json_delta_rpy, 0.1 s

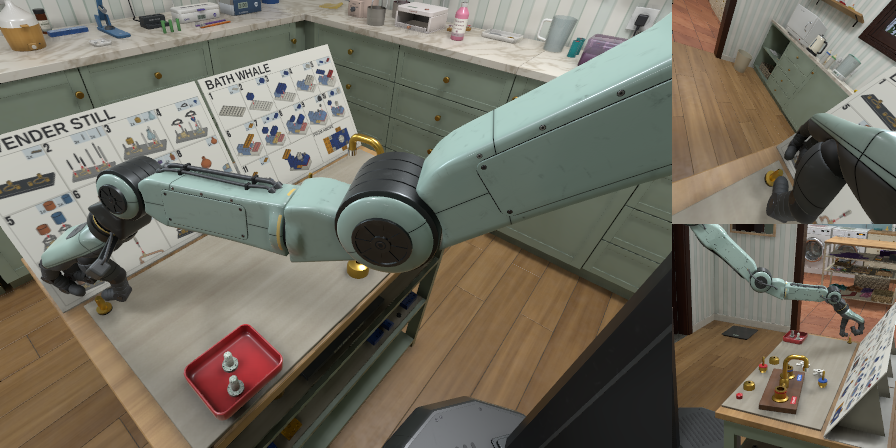R 749 -363 45, 4 -1 -100, 94 -35 4, 17, tips 22 31 129, 23 81 130, 8 52 89, -13 49 79. Base. Camera 466 115 561, -20 -73 -65, -97 23 4

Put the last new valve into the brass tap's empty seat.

{"arm": {"position": {"x": 0.1, "y": -0.1, "z": -5.1}, "grip": 0.11, "thumb": {"thumb_x": 0.1, "thumb_y": 1.2, "thumb_z": 0.1}, "index": {"index_x": -0.2, "index_y": -1.4, "index_z": 0.0}}}
